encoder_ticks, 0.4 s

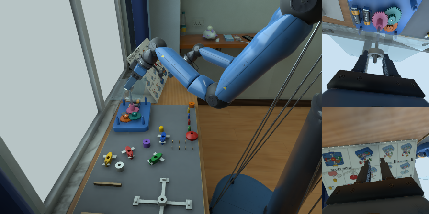R joints 13 11 89 32 -63 -44, 647 -236 968, 68 33 -66, -44 90 0, 30. L joints -14 24 95 -23 -86 32, 673 152 1076, 59 24 -77, -38 92 0, 43. Torso joints 778. Base. Camera 132 819 1502, 41 -73 -55, -88 -47 -4
2195,2178,3061,2415,1332,1543,30,1884,2320,3132,1790,1071,2407,43,778,0,0,2048

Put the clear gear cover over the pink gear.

2195,2177,3062,2415,1332,1543,30,1884,2282,3053,1784,1181,2453,33,778,0,0,2048
